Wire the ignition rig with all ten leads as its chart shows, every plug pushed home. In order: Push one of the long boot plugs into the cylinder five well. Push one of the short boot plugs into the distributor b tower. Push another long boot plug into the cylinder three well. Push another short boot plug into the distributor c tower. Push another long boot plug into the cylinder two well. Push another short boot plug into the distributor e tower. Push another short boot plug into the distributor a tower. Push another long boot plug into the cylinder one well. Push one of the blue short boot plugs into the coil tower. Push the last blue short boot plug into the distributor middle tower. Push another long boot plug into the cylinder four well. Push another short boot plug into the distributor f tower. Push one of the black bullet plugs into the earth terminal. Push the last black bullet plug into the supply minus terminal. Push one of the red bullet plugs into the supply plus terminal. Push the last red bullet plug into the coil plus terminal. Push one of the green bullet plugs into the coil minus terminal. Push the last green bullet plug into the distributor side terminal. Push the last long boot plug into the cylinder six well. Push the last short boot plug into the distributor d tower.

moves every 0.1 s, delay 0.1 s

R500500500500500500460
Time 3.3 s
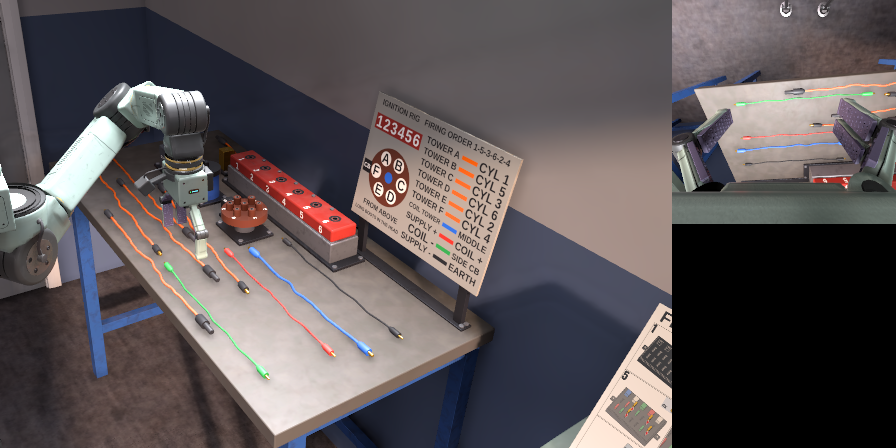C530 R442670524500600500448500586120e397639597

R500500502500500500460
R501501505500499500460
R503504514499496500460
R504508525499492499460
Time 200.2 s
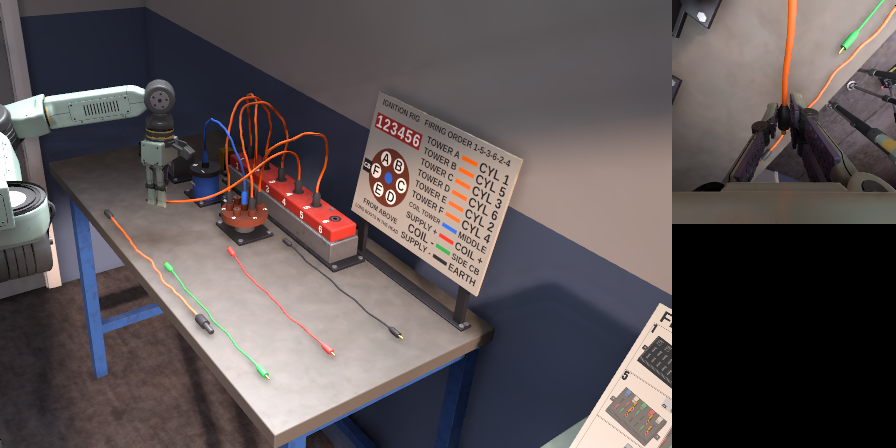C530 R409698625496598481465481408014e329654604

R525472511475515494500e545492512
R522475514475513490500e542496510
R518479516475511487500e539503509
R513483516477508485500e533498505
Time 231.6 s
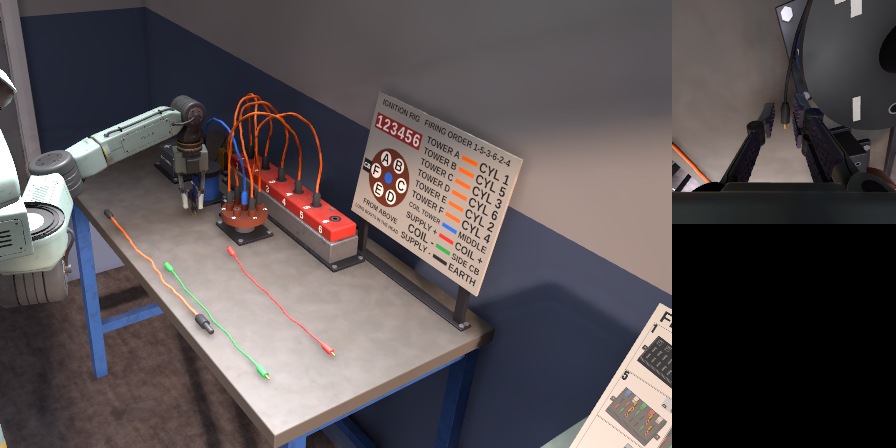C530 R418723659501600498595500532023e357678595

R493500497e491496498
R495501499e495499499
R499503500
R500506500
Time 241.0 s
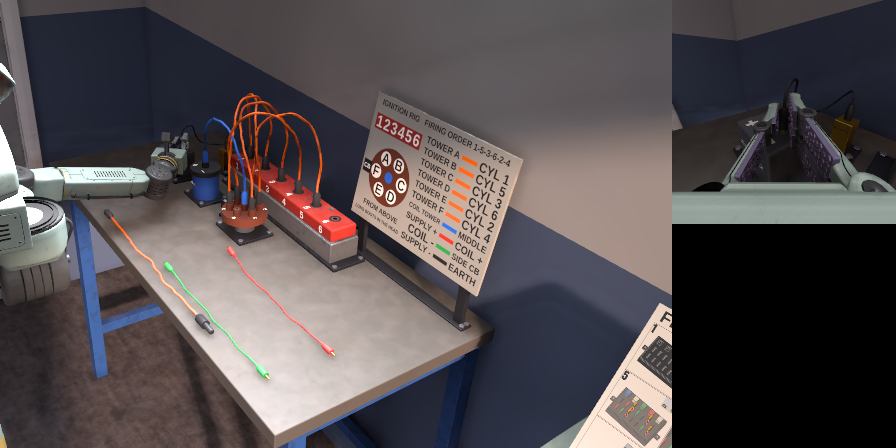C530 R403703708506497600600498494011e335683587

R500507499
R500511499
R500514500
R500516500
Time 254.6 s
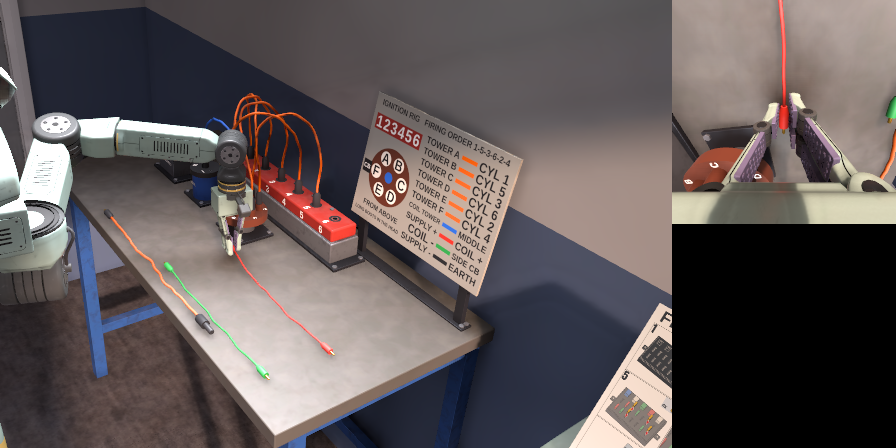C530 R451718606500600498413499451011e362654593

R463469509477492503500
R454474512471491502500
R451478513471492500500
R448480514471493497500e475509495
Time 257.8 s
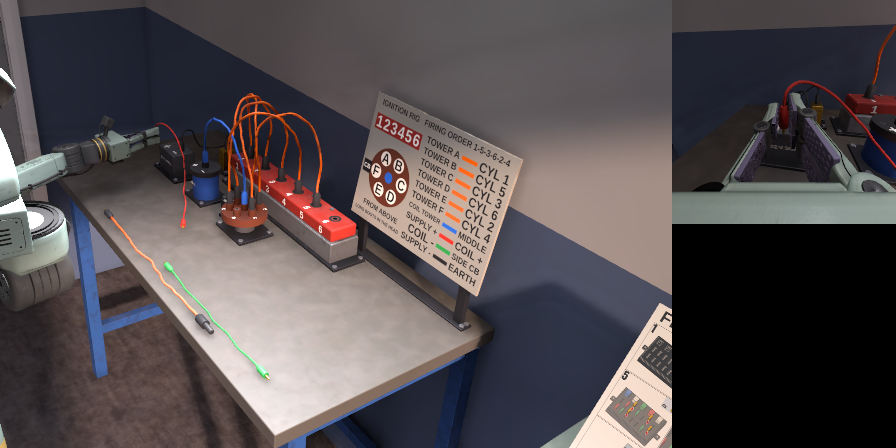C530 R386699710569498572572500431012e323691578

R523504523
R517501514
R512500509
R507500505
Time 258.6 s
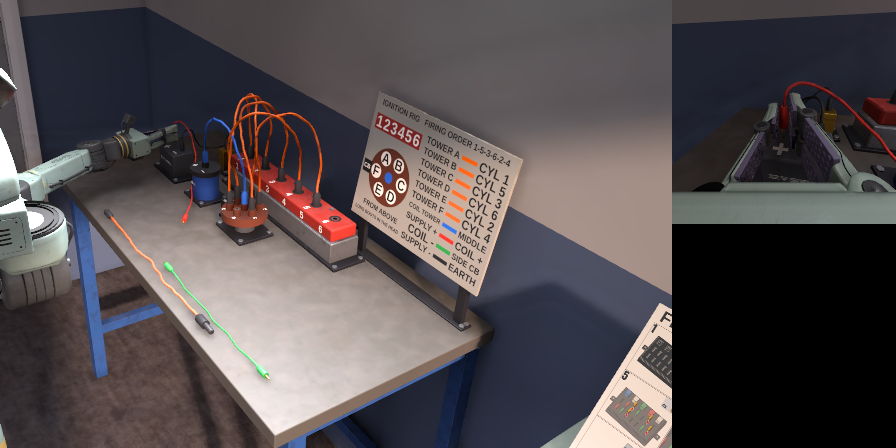C530 R393700718569498573573500431012e334692586

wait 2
R501502500
R501503501499500500500
R500505501
R500506500
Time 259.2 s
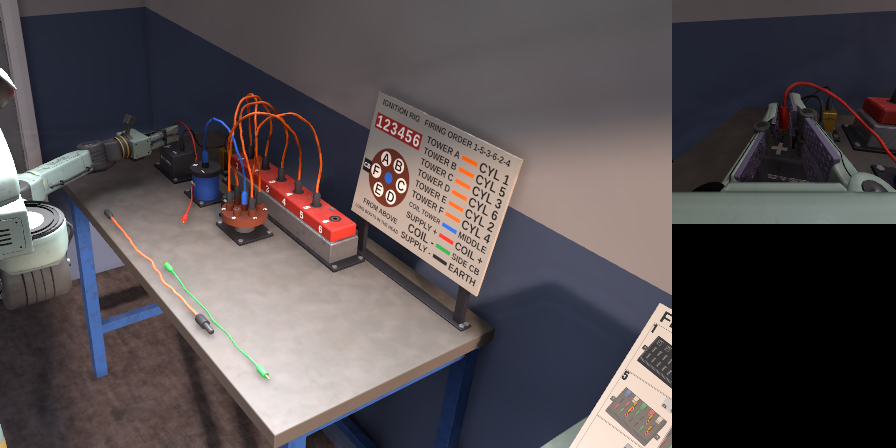C530 R394701719569499572572500431012e335692586

R499508500
R500507500
hold
R500504500
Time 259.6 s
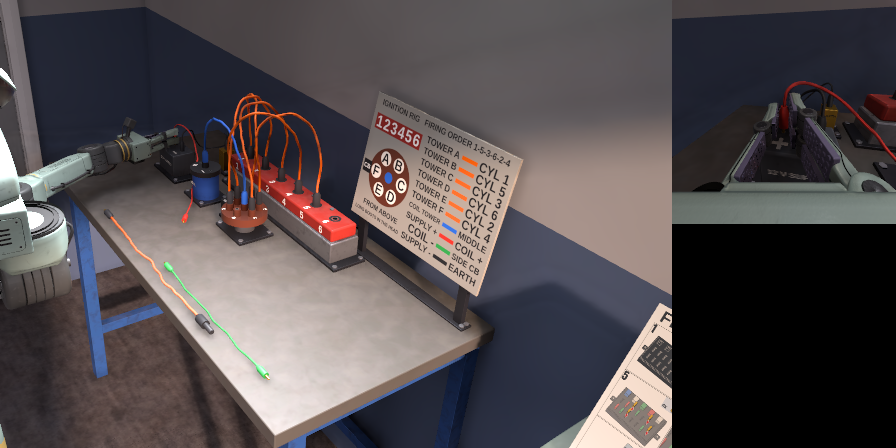C530 R394703719569498573573500431012e335694586

hold
hold
R500508500
R500511500
R500514500
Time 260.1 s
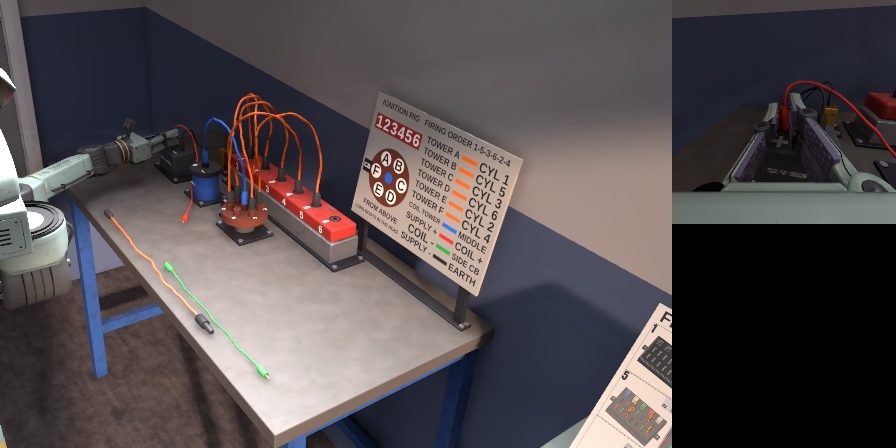C530 R394704719569497572573500431012e336695586

R500515500
R501515500
hold
hold
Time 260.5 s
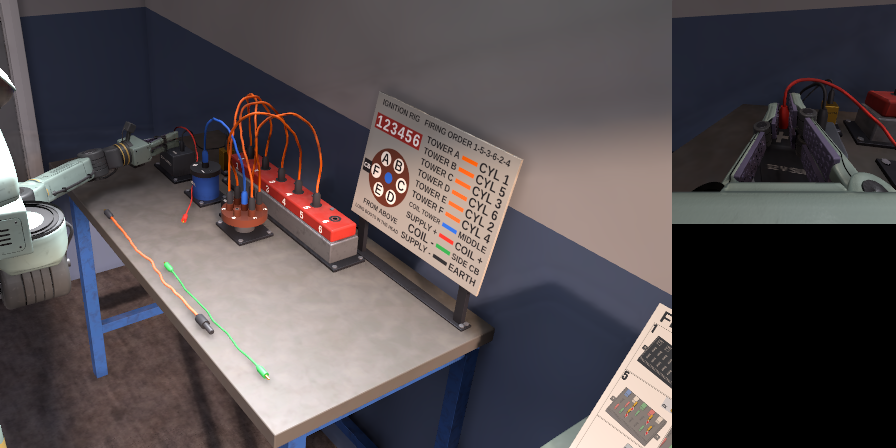C530 R393705719569497573573500431012e336696586

R500506500
R500502500
R500500500
R500498500
hold
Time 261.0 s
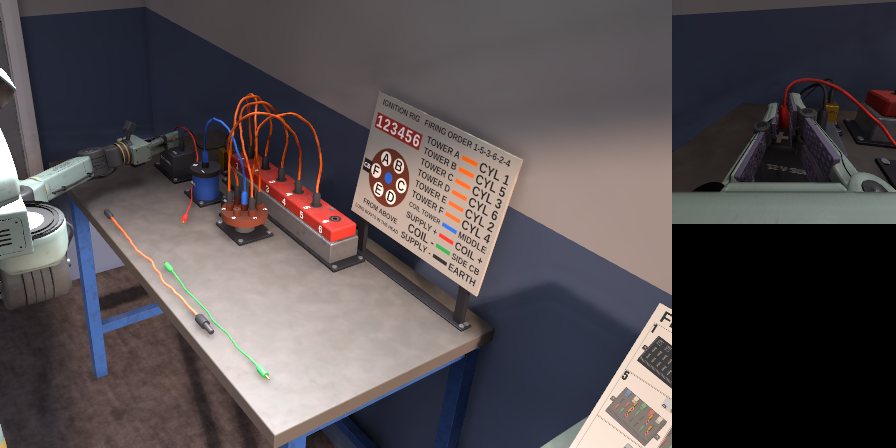C530 R394705719569499573573500431012e336695586

hold
R500499499501500500510
R500499499501500500508
hold
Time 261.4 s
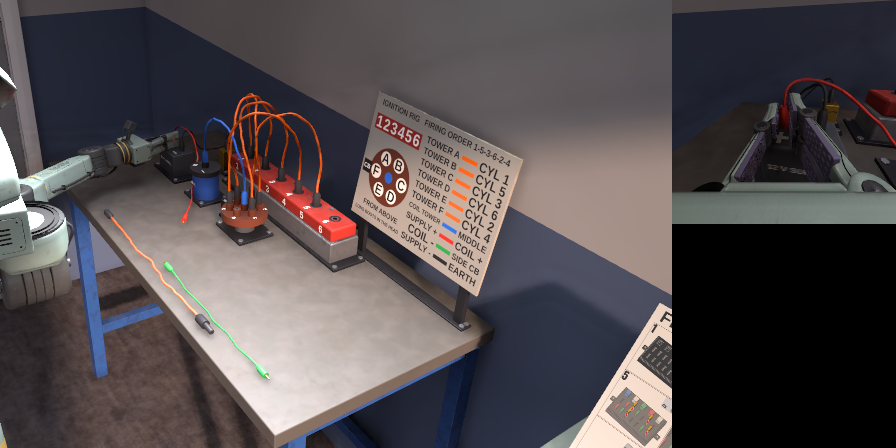C530 R394705719569499573573500431014e335695586

hold
R500501501
hold
hold
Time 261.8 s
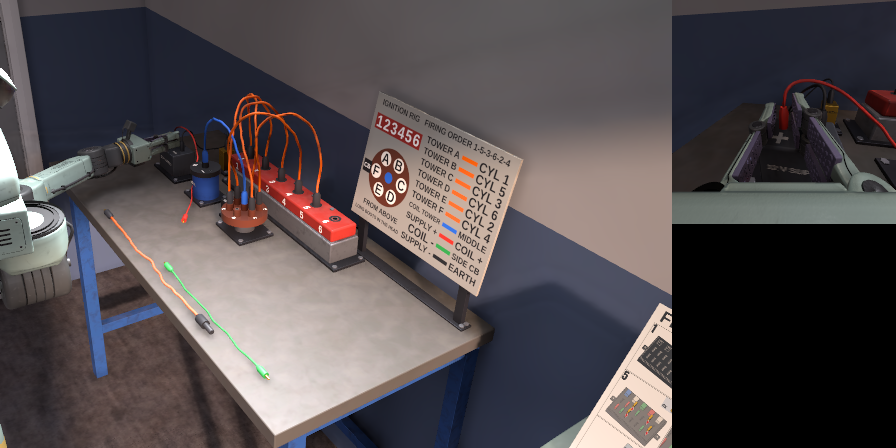C530 R393705719569499573573500431020e336695586

hold
R499498498
R496497495
R489496489
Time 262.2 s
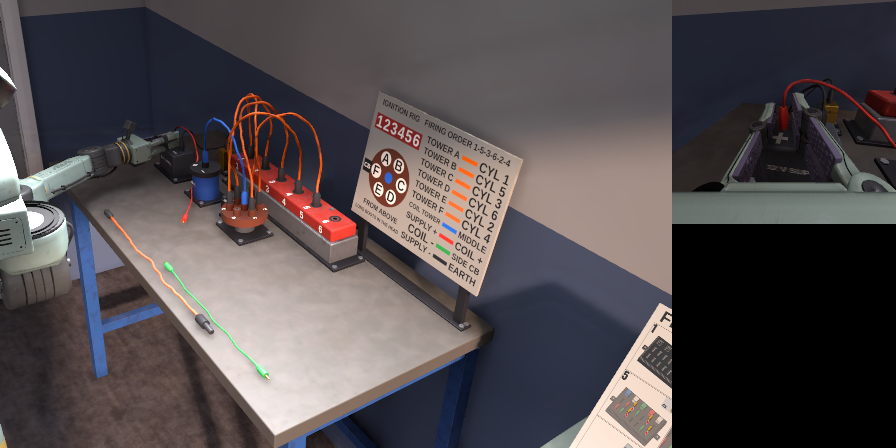C530 R393704718569498573573500431020e334694585

R482495482e472494485
R474494473499498501500
R470492466499496501500
R475489466500491503500
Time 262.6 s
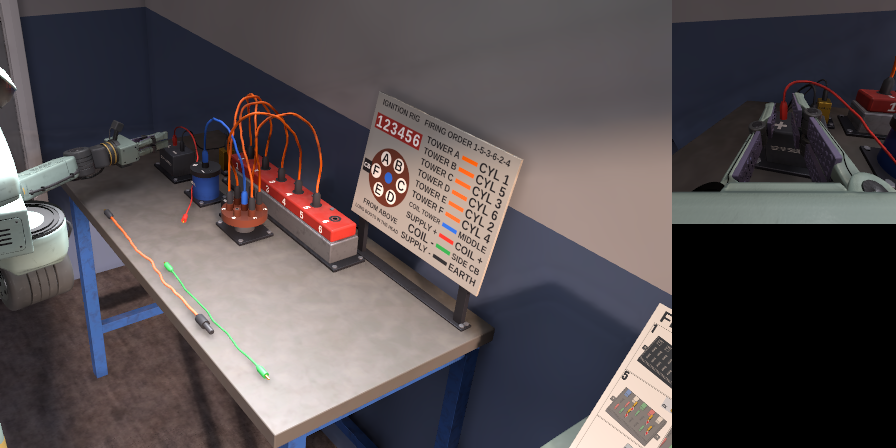C530 R383702707566500575575500434020e319692575

R484487469501485505500
R494486472501482507500
R497487474501481506500
R501488475501481505500
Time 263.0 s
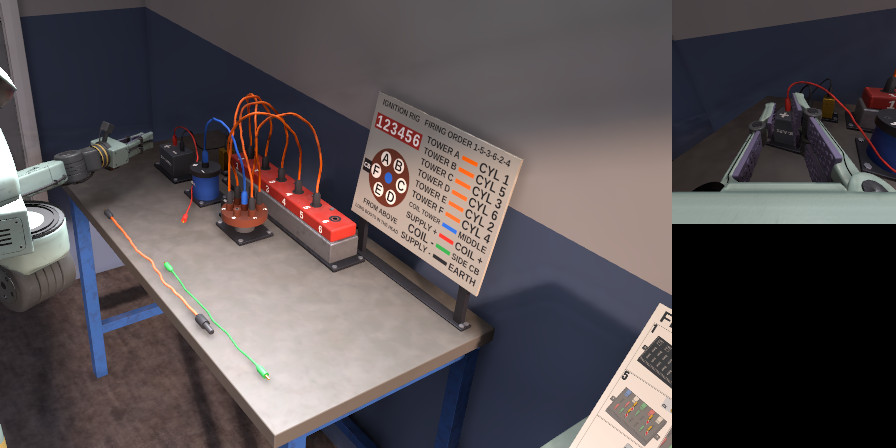C530 R379696695546503589588507454020e307692562

R504492474500481504500
R507496472499482502500e499513495
R509501471497482501500e503511501
R514507468493483501500e507503508
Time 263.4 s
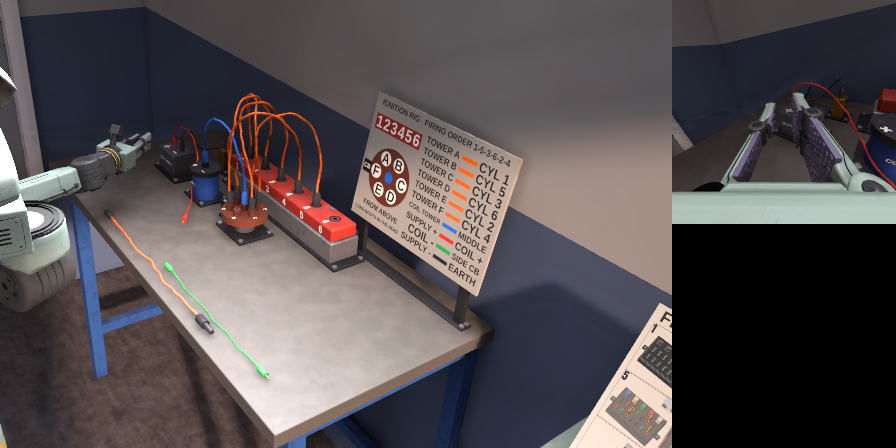C530 R382694683521507598597510479020e305696559

R518511466489484502500e511491516
R521514465484487505500e513479521
R524516464479489508500
R525515466476492510500
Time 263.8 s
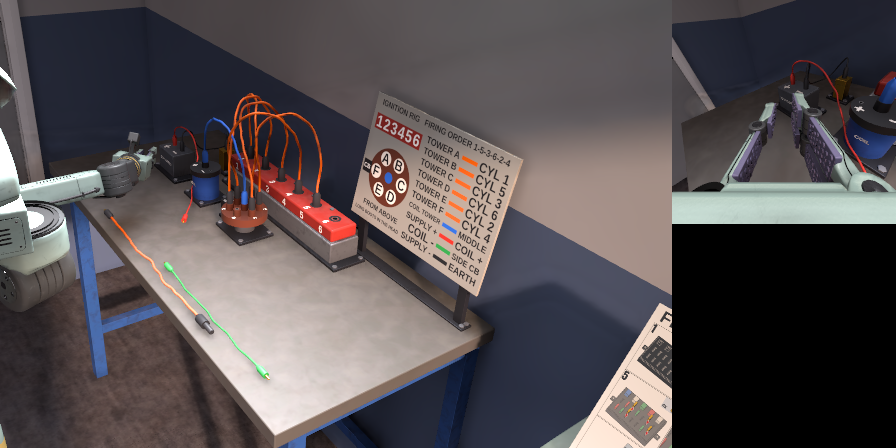C530 R390699668501528596599514495020e310689567

R526512468475495510500
R526509471474496510500
R527507472472497509500
R527506475470496506500
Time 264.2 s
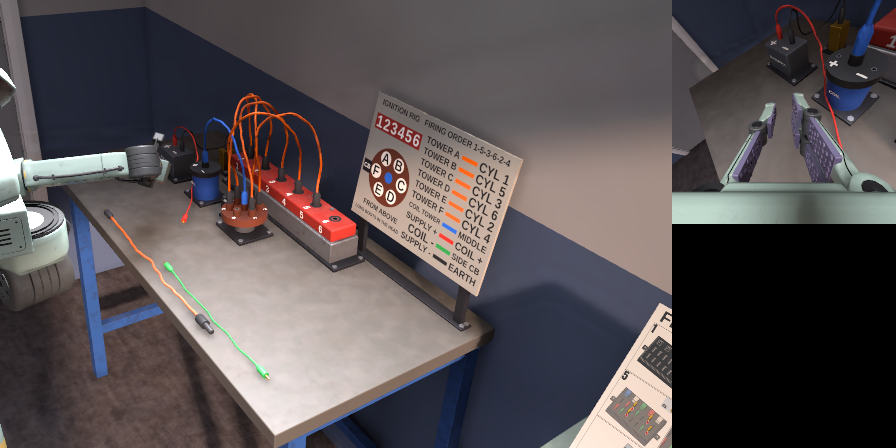C530 R400704656489559580596526494020e321676578

R525505478469495502500
R523505481469495498500
R521505483468494495500e531483515
R518507486469492492500e526475510
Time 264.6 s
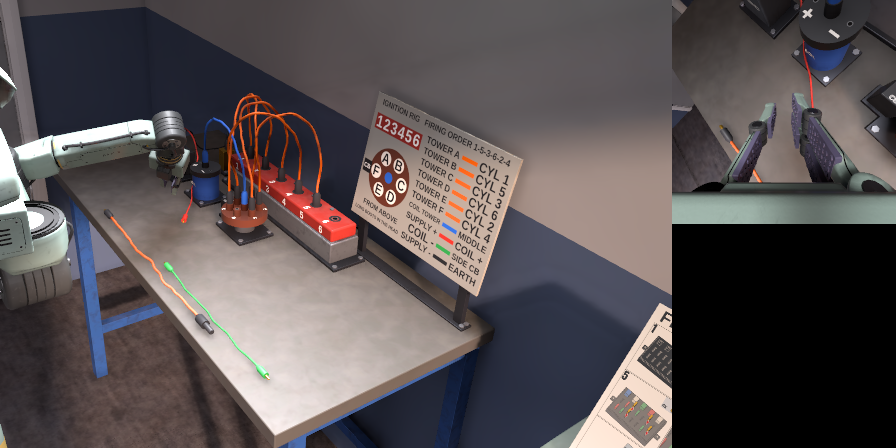C530 R409706647486588546597520490020e335671587

R515506489470491491500e523481508
R512509491471491489500e517492506
R510512492474491488500e513503506
R509515493483494492500
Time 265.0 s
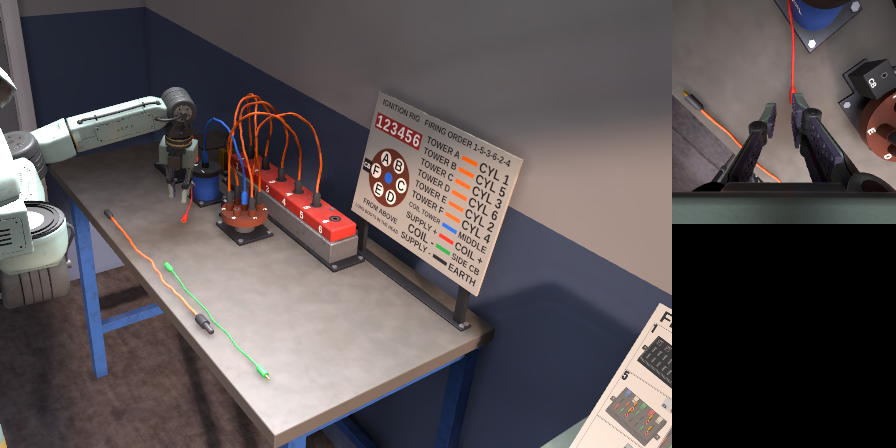C530 R415710643497600506600503499020e343666590

R507517494
R504514497
R501509499
hold
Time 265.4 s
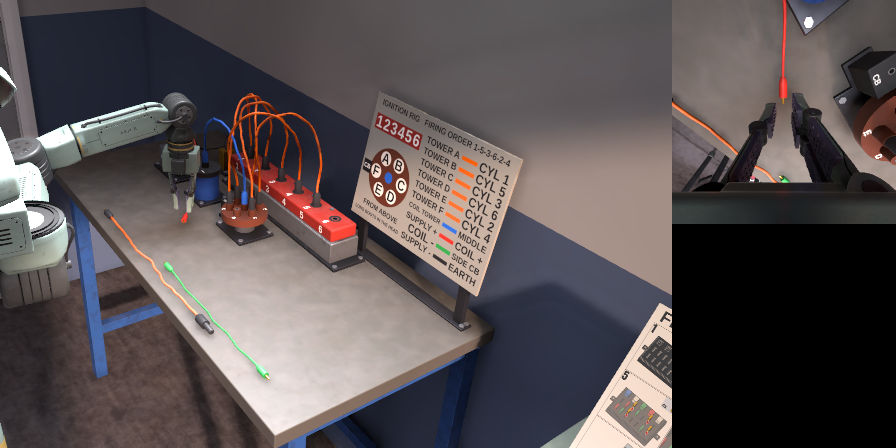C530 R417715642500600500600500500020e344670590

hold
hold
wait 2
R500506507500499500503
R500512513
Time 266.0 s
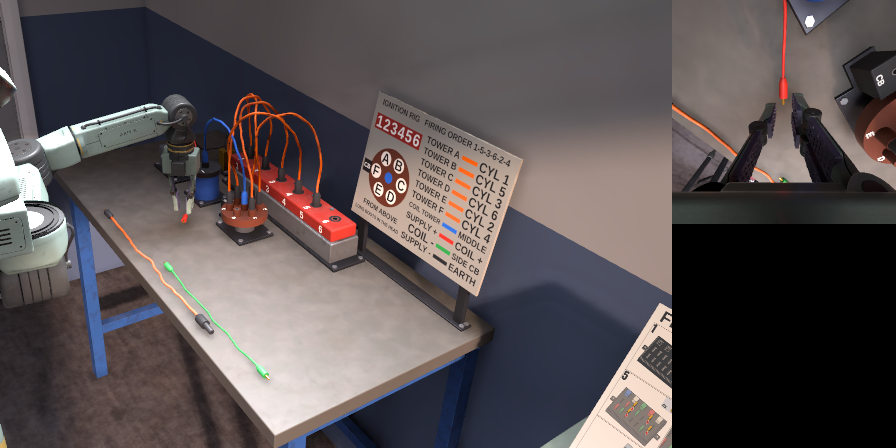C530 R417715642500600500600500500020e344671591

R500518516
R500519514
R500516509500499499500e502505501
R500511505
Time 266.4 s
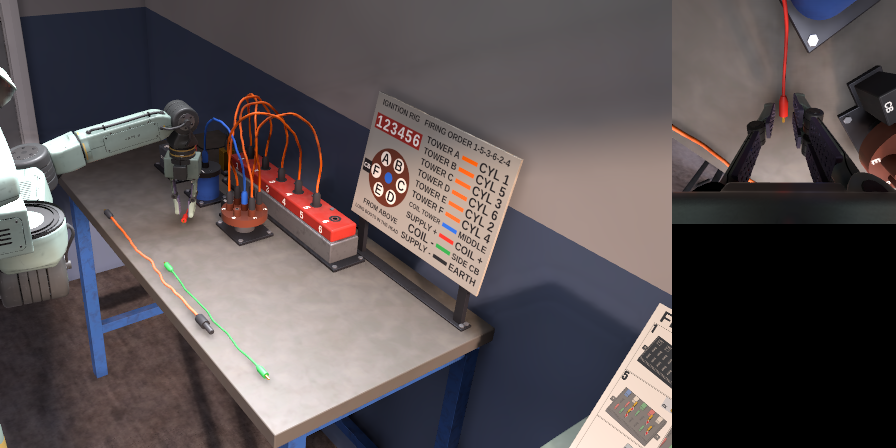C530 R417723648500600500600500501023e347674592

hold
hold
R500500500
hold
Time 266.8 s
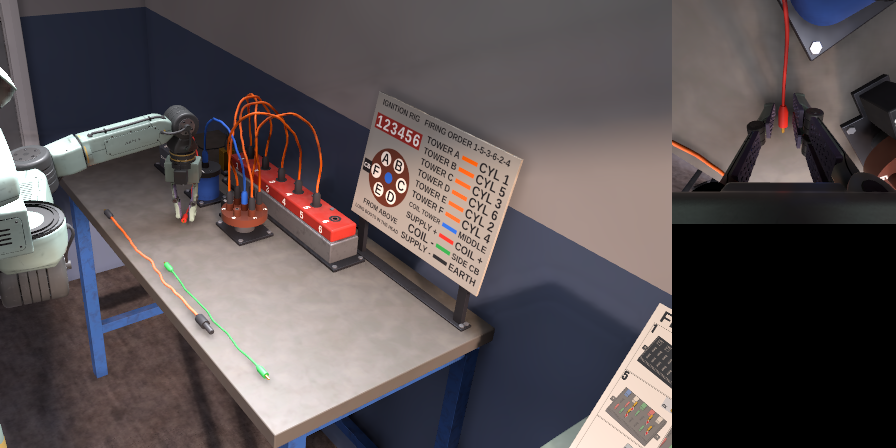C530 R416725648501600500600499502023e346674592

R500500500500500500477
hold
hold
hold
hold
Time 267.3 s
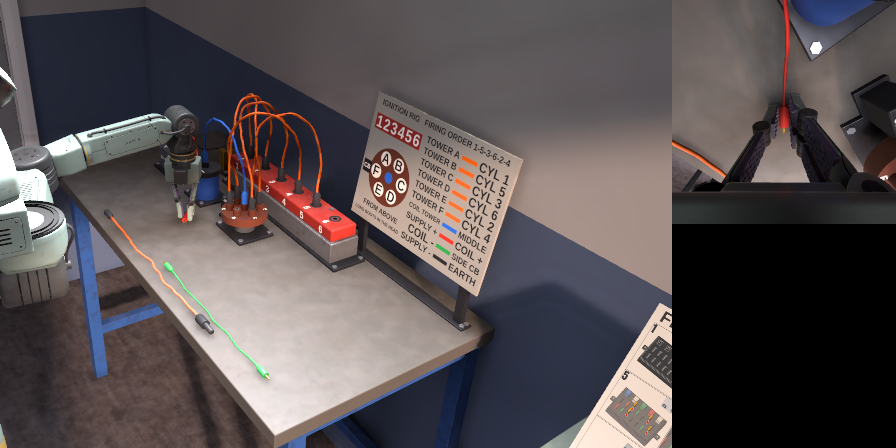C530 R416725648501600500600499502012e346674592

hold
hold
hold
R500496500
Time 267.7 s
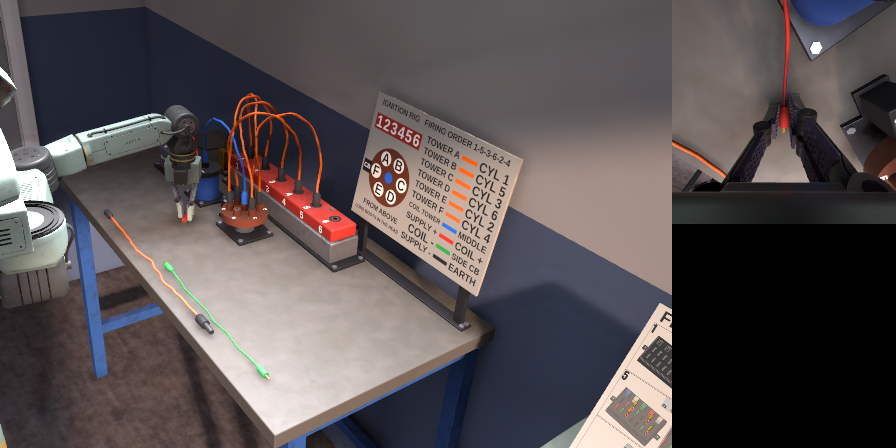C530 R416725648501600500600499502012e346674592

R500491501
R498481504
R494472509
R486467524
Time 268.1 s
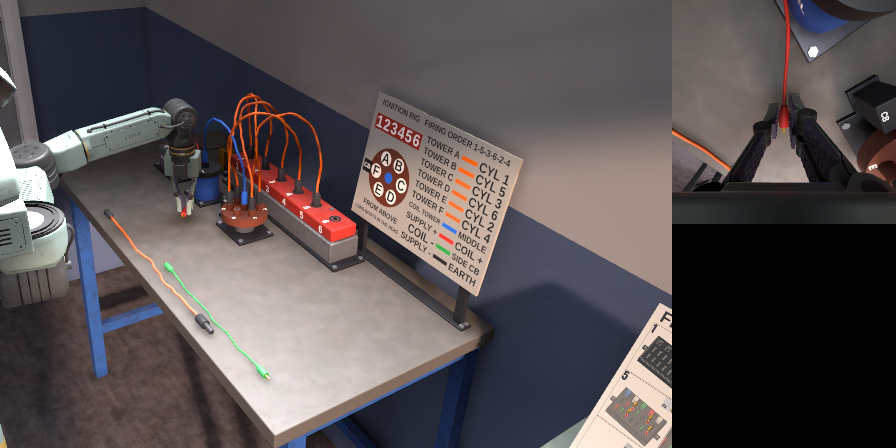C530 R415717650501600500600499502012e347671592

R479467537502501501500e514479502
R478474538509505503500e506479499
R481480533519510505500
R485487527526514506500
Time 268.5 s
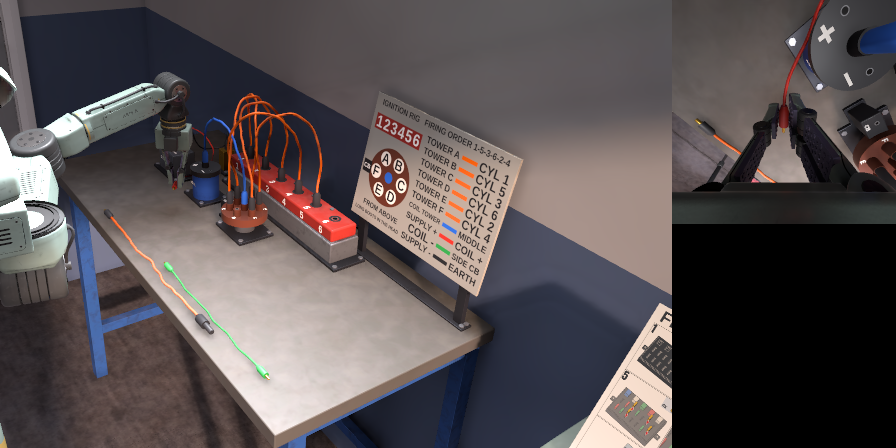C530 R407706665497599512600503495012e349664591

R486490524529516506500
R487492523529517506500
R488492522529518505500e461503482
R489493522528520503500e460507480
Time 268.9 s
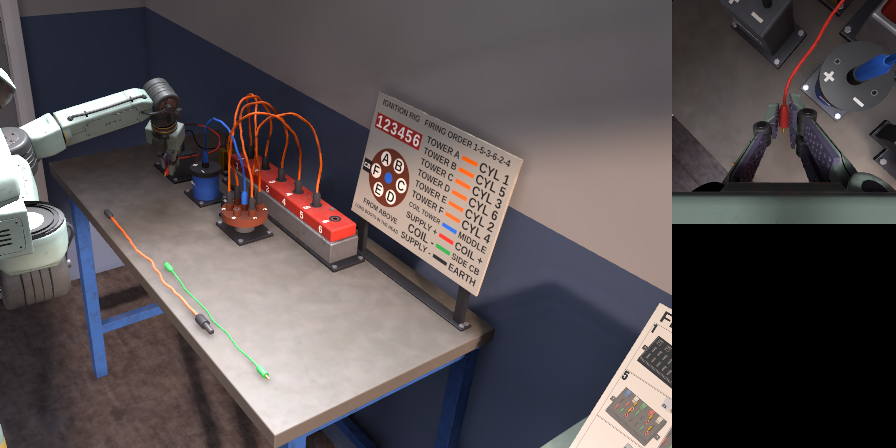C530 R401702674496586552595519476012e335663585

R489494522527521502500e459514478
R491496521527522500500e460522477
R494497518525522498500
R496498514524521497500
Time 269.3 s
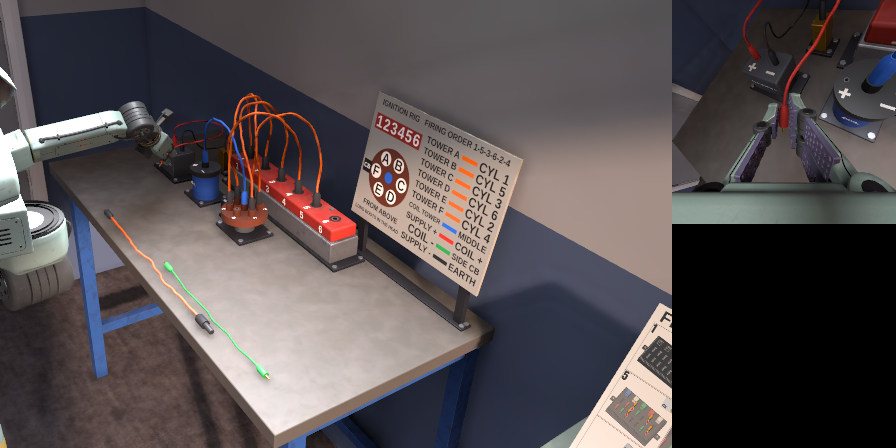C530 R397700683515561578584533458012e320671576

R498498512523520496500e474526479
R500499511522520495500e479514481
R501500509520520495500e484508485
R503500505518519494500e489505489
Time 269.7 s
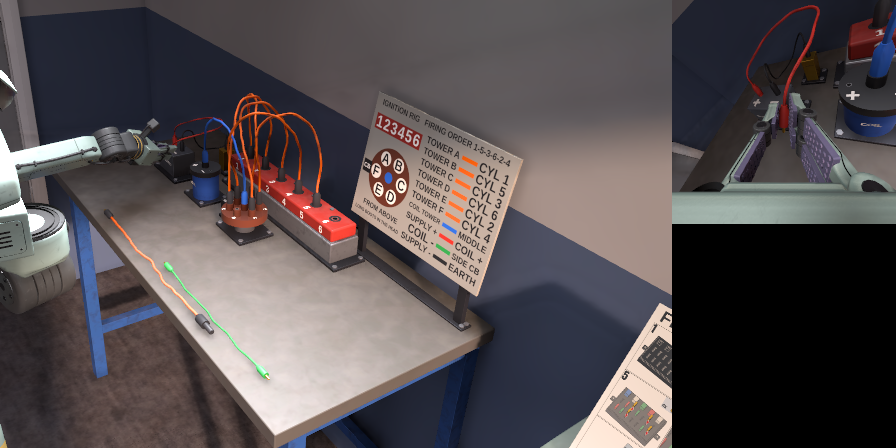C530 R397699688541533585573545448012e311678569

R504503503516519494500e494507494
R505503502514519494500
R505500501513519493500
R506501499511520493500
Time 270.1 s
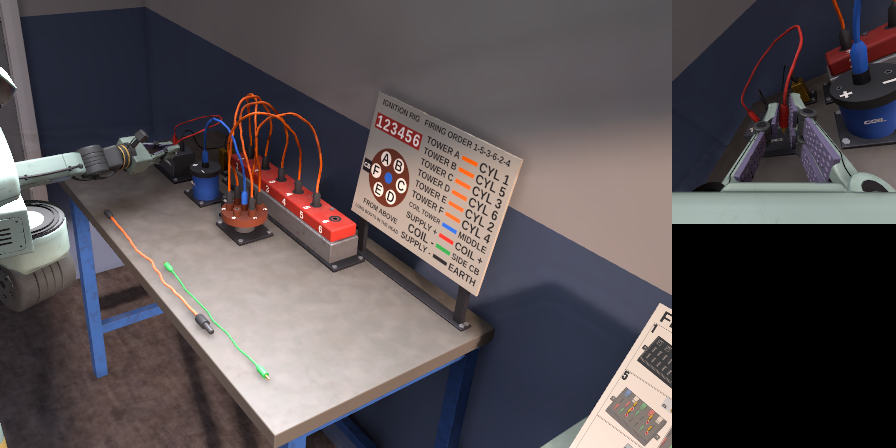C530 R399699688565511575561551440012e310680567

R506501498508521493500
R505499496504522492500
R503497495500522492500
R501495495496522492500e521506519
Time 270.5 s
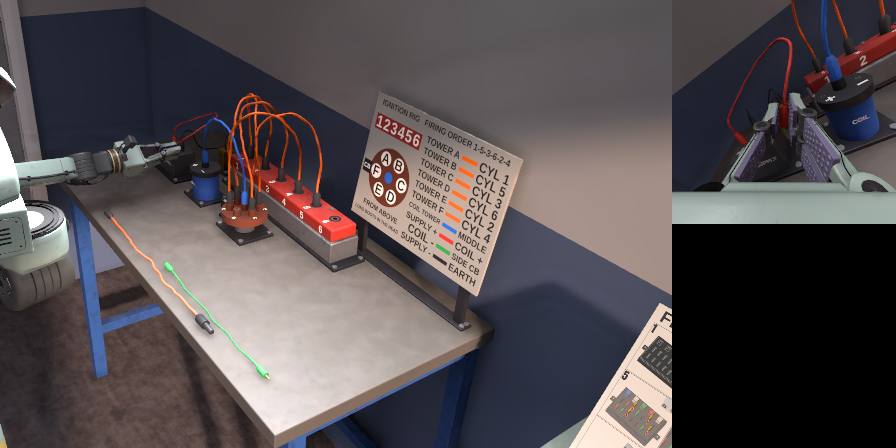C530 R401699687585498553546550427012e316678574

R498493495491522492500
R496493495485522493500
R495490495482520495500
R497490495479519497500
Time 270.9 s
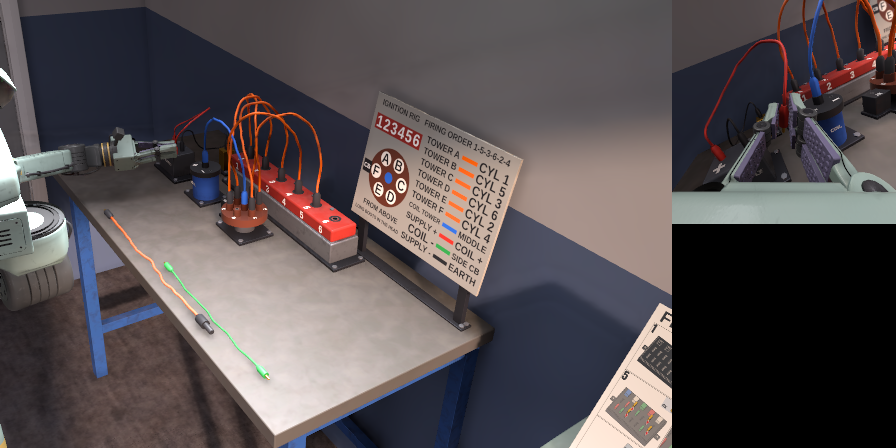C530 R399696685597496525525530408012e328679583

R502492496477516499500
R516497497479512500500
R529502498485508500500
R536503500492504500500
